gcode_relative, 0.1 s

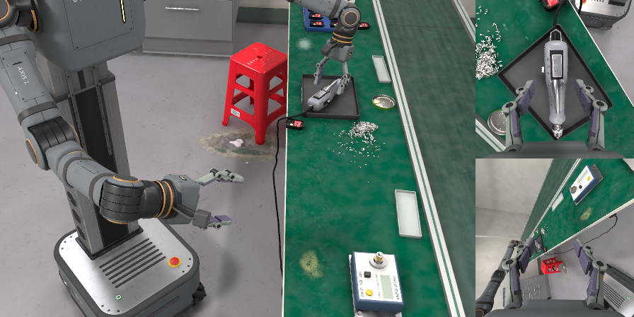R 643 -39 1066, 13 87 -47, 19 -49 -85, 74. L 287 673 845, 5 -26 -96, -99 -17 0, 74. Camera 1185 -487 1787, -57 49 -66, 65 76 1

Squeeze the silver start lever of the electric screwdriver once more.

T2 G91 G1 X5.8 Y4.8 Z16.5
